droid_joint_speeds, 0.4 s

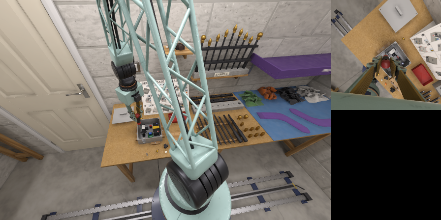R joints 15 24 139 0 16 163, 497 -123 1049, 0 0 -100, 4 -100 0, 32. Torso joints 223. Base. Head -51 47. Camera 31 149 1652, 43 -53 -73, -77 -63 0

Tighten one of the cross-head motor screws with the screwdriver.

[0.00, 0.00, 0.01, 0.00, -0.02, -1.43, 1.00, 0.000, 0.000, 0.000, 0.000, 0.00, 0.00]
